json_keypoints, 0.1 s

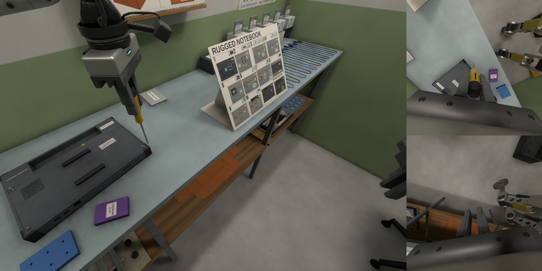R 271 -400 976, 0 0 -100, -95 31 0, 13. L 419 136 1092, 1 -2 -100, -100 4 -1, 21. Base. Camera 120 -3 1307, 69 -2 -73, -3 -100 0
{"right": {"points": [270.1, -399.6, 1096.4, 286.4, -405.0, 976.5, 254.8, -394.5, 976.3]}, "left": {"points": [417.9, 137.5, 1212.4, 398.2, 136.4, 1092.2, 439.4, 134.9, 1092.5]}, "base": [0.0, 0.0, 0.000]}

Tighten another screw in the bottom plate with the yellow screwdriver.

{"right": {"points": [269.8, -399.2, 1096.7, 286.2, -404.7, 976.8, 254.6, -394.2, 976.6]}, "left": {"points": [409.7, 170.7, 1208.9, 401.5, 166.3, 1088.8, 420.7, 172.0, 1088.9]}}
